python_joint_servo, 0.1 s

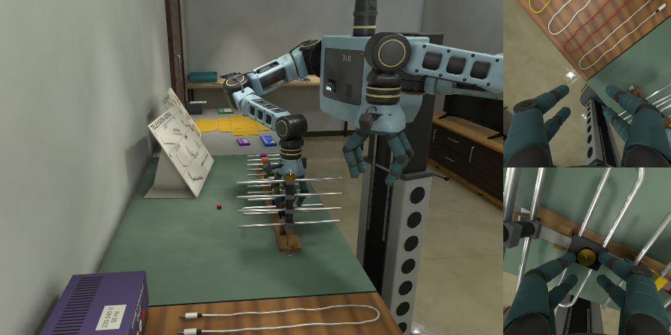R joints 70 16 -105 115 -118 81 5, 279 15 90, 1 1 -100, 16 -99 0, 30, tips 19 -23 131, 19 23 131, -19 22 131, -19 -22 131. L joints 95 109 -82 133 -82 101 -32, 294 409 310, 0 0 -100, 56 -83 0, 50, tips 19 33 131, 19 -33 131, -19 -33 131, -19 33 131. Torso joints 743. Base. Camera 775 1015 579, -33 -88 -33, -93 36 -1
right.servo_j([1.217, 0.273, -1.827, 2.006, -2.051, 1.409, 0.088])
right.gripper.move(0.030)
right.move_thumb(0.019, -0.023, 0.131)
right.move_index(0.019, 0.023, 0.131)
right.move_middle(-0.019, 0.022, 0.131)
right.move_ring(-0.019, -0.022, 0.131)
left.servo_j([1.662, 1.899, -1.424, 2.313, -1.436, 1.758, -0.550])
left.gripper.move(0.050)
left.move_thumb(0.019, 0.033, 0.131)
left.move_index(0.019, -0.033, 0.131)
left.move_middle(-0.019, -0.033, 0.131)
left.move_ring(-0.019, 0.033, 0.131)
torso.move(0.743)
base.move(0.000, 0.000, 0.000)

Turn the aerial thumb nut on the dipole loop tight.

right.servo_j([1.317, 0.294, -1.905, 2.022, -1.989, 1.313, -0.578])
right.move_middle(-0.019, 0.022, 0.130)
